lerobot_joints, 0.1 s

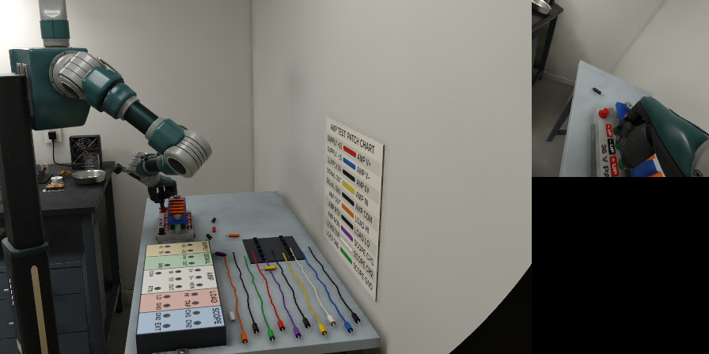R joints 42 43 -101 123 -15 -57 80, 354 9 77, 17 12 -98, 83 52 21, 0, tips 21 44 81, 17 48 125, 6 43 74, -10 40 66, -23 39 60. Torso joints 894. Base. Camera -447 -1554 627, 61 75 -26, 78 -63 -1
{"j1.pos": 42.1, "j2.pos": 43.4, "j3.pos": -101.4, "j4.pos": 122.9, "j5.pos": -14.7, "j6.pos": -57.2, "j7.pos": 79.7, "grip.pos": 0, "thumb_x.pos": 21.0, "thumb_y.pos": 44.4, "thumb_z.pos": 80.5, "index_x.pos": 17.1, "index_y.pos": 48.2, "index_z.pos": 124.6, "middle_x.pos": 6.3, "middle_y.pos": 43.4, "middle_z.pos": 74.4, "ring_x.pos": -10.3, "ring_y.pos": 39.9, "ring_z.pos": 65.7, "little_x.pos": -22.7, "little_y.pos": 38.7, "little_z.pos": 59.9, "t1.pos": 894.1, "forward.pos": 0.0, "left.pos": 0.0, "turn_left.pos": 0.0}

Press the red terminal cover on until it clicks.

{"j1.pos": 43.6, "j2.pos": 35.9, "j3.pos": -100.0, "j4.pos": 117.6, "j5.pos": -10.7, "j6.pos": -58.9, "j7.pos": 78.3, "grip.pos": 0, "thumb_x.pos": 21.0, "thumb_y.pos": 44.5, "thumb_z.pos": 80.6, "index_x.pos": 16.8, "index_y.pos": 48.1, "index_z.pos": 124.6, "middle_x.pos": 6.2, "middle_y.pos": 42.9, "middle_z.pos": 74.5, "ring_x.pos": -10.1, "ring_y.pos": 39.4, "ring_z.pos": 66.3, "little_x.pos": -22.6, "little_y.pos": 38.7, "little_z.pos": 59.9, "t1.pos": 894.4, "forward.pos": 0.0, "left.pos": 0.0, "turn_left.pos": 0.0}
